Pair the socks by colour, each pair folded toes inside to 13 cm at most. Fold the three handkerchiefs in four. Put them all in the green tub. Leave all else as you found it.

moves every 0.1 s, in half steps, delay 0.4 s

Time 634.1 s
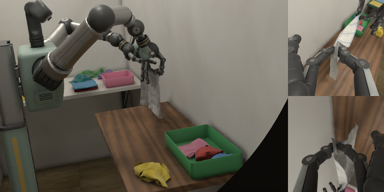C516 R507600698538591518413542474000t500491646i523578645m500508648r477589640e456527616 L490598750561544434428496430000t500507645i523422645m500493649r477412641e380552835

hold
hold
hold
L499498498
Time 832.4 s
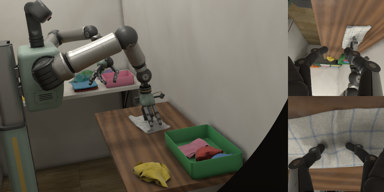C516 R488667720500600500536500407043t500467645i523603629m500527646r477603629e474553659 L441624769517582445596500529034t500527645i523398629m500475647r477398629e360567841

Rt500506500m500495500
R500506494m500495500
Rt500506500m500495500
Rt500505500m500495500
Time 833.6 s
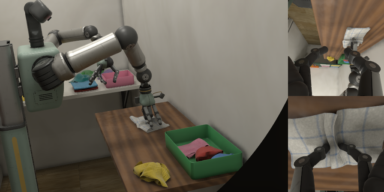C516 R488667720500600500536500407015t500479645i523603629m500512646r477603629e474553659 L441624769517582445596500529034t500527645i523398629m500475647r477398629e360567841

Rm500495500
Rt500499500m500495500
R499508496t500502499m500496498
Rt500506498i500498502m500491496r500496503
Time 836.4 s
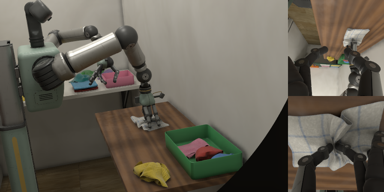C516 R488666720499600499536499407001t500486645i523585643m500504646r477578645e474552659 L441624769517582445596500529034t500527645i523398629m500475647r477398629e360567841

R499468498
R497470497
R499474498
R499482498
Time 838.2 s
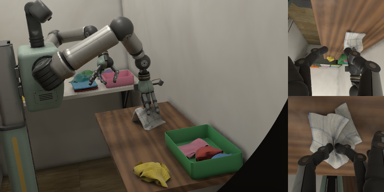C516 R488650720500600499536499407001t500486645i523585643m500505646r477578645e471542655 L441624769517582445596500529034t500527645i523398629m500475647r477398629e360567841

R501468498
R501468498
R501468496
R501468496
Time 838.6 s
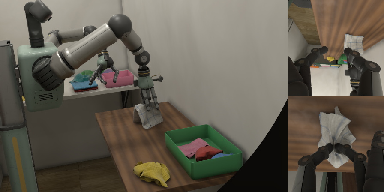C516 R488644719500600499536499407001t500486645i523585643m500505646r477578645e469539654 L441624769517582445596500529034t500527645i523398629m500475647r477398629e360567841

R501470498
R499472498
R499474496
R499476496
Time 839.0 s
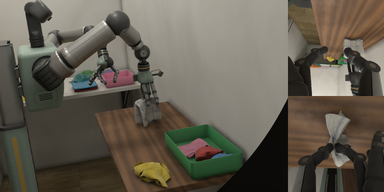C516 R488637719500600499536499407001t500486645i523585643m500505646r477578645e467536653 L441624769517582445596500529034t500527645i523398629m500475647r477398629e360567841

R499480498
R499484498
R501488498
hold
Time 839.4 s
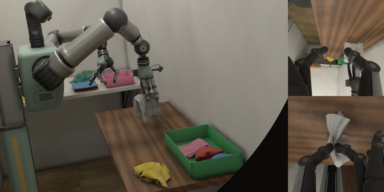C516 R489631719500600499536499407001t500486645i523585643m500505646r477578645e466533652 L441624769517582445596500529034t500527645i523398629m500475647r477398629e360567841

R499496498
hold
hold
hold
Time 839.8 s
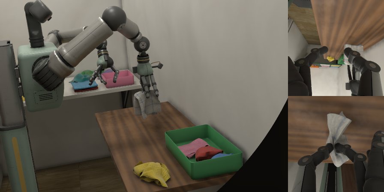C516 R489628719500600499536499407001t500486645i523585643m500505646r477578645e465532652 L441624769517582445596500529034t500527645i523398629m500475647r477398629e360567841

hold
hold
hold
hold
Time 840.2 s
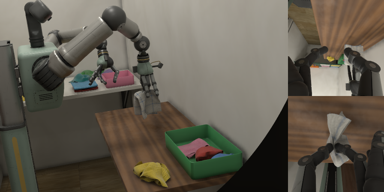C516 R489628719500600499536499407001t500486645i523585643m500505646r477578645e465532652 L441624769517582445596500529034t500527645i523398629m500475647r477398629e360567841

hold
hold
hold
R499498496
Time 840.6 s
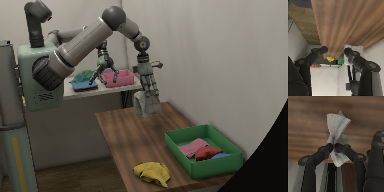C516 R489628719500600499536499407001t500486645i523585643m500505646r477578645e465532652 L441624769517582445596500529034t500527645i523398629m500475647r477398629e360567841

R502496494
R502494492
R503492490
R504492491
R505492489
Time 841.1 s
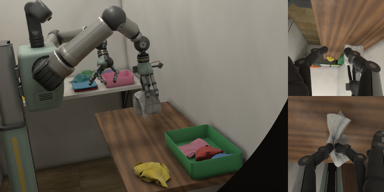C516 R489628719500600499536499407001t500486645i523585643m500505646r477578645e465532652 L441624769517582445596500529034t500527645i523398629m500475647r477398629e360567841

R505490487
R505490487
R508490486
R508488486e496492493
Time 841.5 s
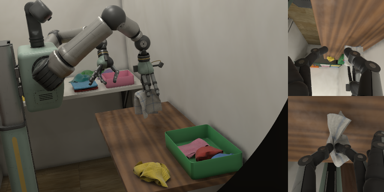C516 R490627718500600499536499407001t500486645i523585643m500505646r477578645e464531650 L441624769517582445596500529034t500527645i523398629m500475647r477398629e360567841

R508488484e494492492
R509488482e496494491
R509488480e499498487
R512488478502502499500e497496487
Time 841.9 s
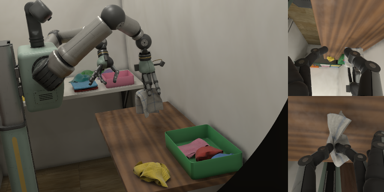C516 R492625715500600499536499407001t500486645i523585643m500505646r477578645e464530648 L441624769517582445596500529034t500527645i523398629m500475647r477398629e360567841

R512490476e497496487
R513488474
R513490472
R514492471
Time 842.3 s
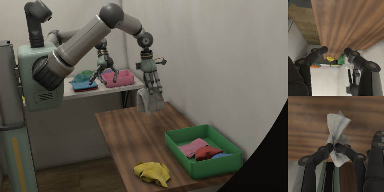C516 R494623712500600499536499407001t500486645i523585643m500505646r477578645e463528645 L441624769517582445596500529034t500527645i523398629m500475647r477398629e360567841

R514492469
R515494467498502499500
R515494465496502499500
R516496463496500499500
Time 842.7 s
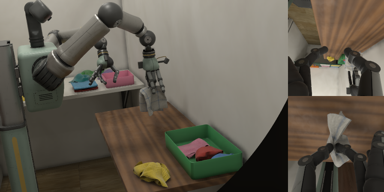C516 R497621707500600500535500406001t500486645i523585643m500505646r477578645e462527641 L441624769517582445596500529034t500527645i523398629m500475647r477398629e360567841

R519496459496500499500
R520496454496502499500
R521496450495502497500
R522496448495500497500
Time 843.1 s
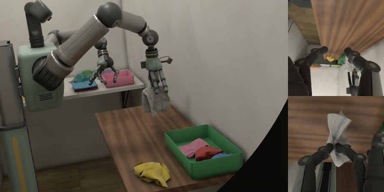C516 R501620700501600498535498406001t500486645i523585643m500505646r477578645e462527638 L441624769517582445596500529034t500527645i523398629m500475647r477398629e360567841

R522496446496500499500
R523496442496502499500
R524496438494502498500
R526496439495500497500
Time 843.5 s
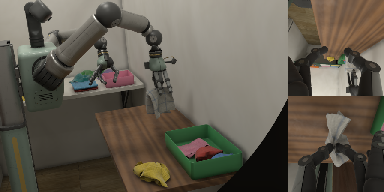C516 R506619689502600495534494406001t500486645i523585643m500505646r477578645e461526634 L441624769517582445596500529034t500527645i523398629m500475647r477398629e360567841

R526498439495500497500
R525498436494502498500
R525498436494502498500e503510480 L499498498
R524498438e506514477
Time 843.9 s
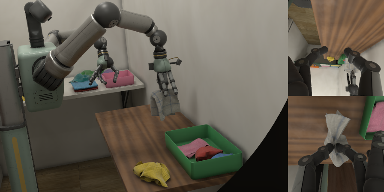C516 R511619678502600492533491406001t500486645i523585643m500505646r477578645e460526629 L441624769517582445596500529034t500527645i523398629m500475647r477398629e360567841

R523498436494500498500e503510480
R522498438494502498500
R521496442495502497500
R521498443495500497500
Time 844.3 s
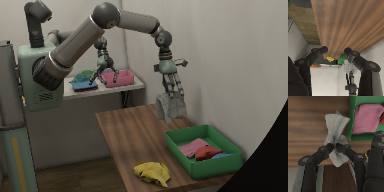C516 R517619665504599488532488406001t500486645i523585643m500505646r477578645e460528624 L441624769517582445596500529034t500527645i523398629m500475647r477398629e360567841

R518498445493500496500
R518498445492502498500
R518500447492502498500
R518502447493502496500
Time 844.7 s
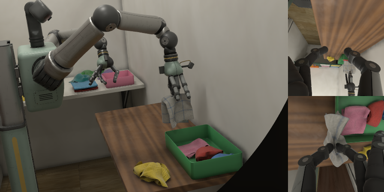C516 R522618652505599485532484406001t500486645i523585643m500505646r477578645e459529620 L441624769517582445596500529034t500527645i523398629m500475647r477398629e360567841

R517502444491502496500
R517502442490500497500
R517504444492500498500
R518504447492502498500
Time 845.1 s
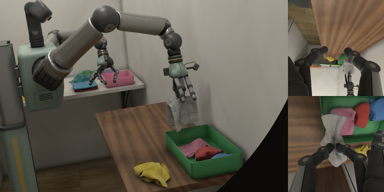C516 R526619640506598480530479407001t500486645i523585643m500505646r477578645e460530617 L441624769517582445596500529034t500527645i523398629m500475647r477398629e360567841

R516504448492502498500
R515504452493500496500
R514506456491500496500
R511506457492502498500
